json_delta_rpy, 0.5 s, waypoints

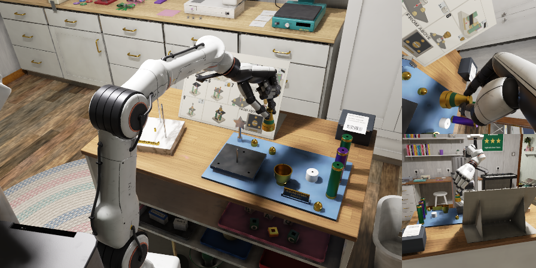R 597 -333 981, -29 -51 -81, 85 -52 2, 4, tips 21 48 176, 23 83 178, 9 64 89, -15 61 79, -31 60 72. Base. Camera -438 -347 1650, 78 19 -59, 20 -98 -5

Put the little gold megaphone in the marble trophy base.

{"arm": {"position": {"x": 24.0, "y": 188.5, "z": 54.1}, "rotation": {"roll": 0.4, "pitch": -0.4, "yaw": 17.8}, "grip": 0.00, "thumb": {"thumb_x": 2.0, "thumb_y": 17.2, "thumb_z": -5.3}, "index": {"index_x": 2.3, "index_y": -17.0, "index_z": -6.1}, "middle": {"middle_x": -0.1, "middle_y": -0.4, "middle_z": 0.1}, "ring": {"ring_x": 0.1, "ring_y": -0.2, "ring_z": 0.1}, "little": {"little_x": 0.8, "little_y": -0.5, "little_z": 0.2}}, "base": {"forward": -0.2, "left": 0.0, "turn_left": 0.0}}
